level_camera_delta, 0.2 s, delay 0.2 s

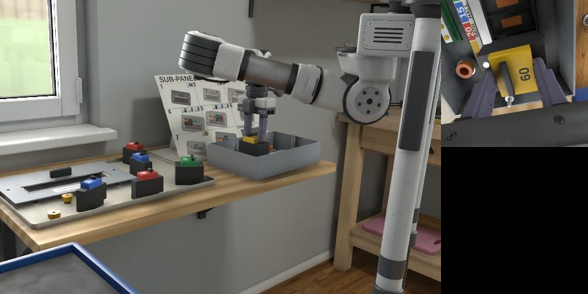R 114 300 1338, 0 100 -1, 70 -1 -71, 43. Base. Camera 407, 1 24 97, 100 -4 0

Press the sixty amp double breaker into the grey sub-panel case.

R499517500499501500490 B500500500
